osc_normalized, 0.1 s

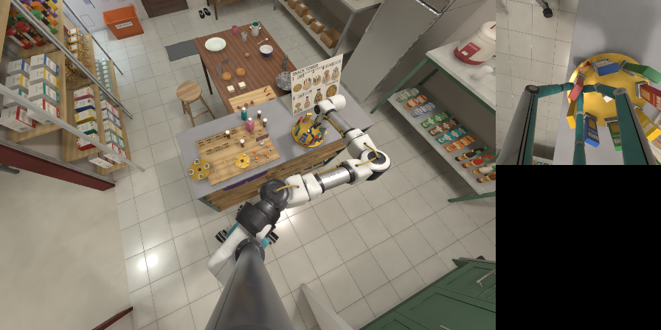R 56 -778 91, -7 4 -100, 71 -70 -8, 11, tips 0 -16 199, 6 8 197, -6 8 197. Base. Head -50 68. Camera 20 -55 1041, 24 -28 -93, -76 -65 0

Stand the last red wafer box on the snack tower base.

[0.000, 0.000, 0.000, 0.000, 0.000, 0.000, 0.73, 0.000, -0.050, 0.006, 0.050, 0.031, 0.006, -0.051, 0.032, 0.006, 0.000, 0.000, 0.000, 0.000, 0.000]
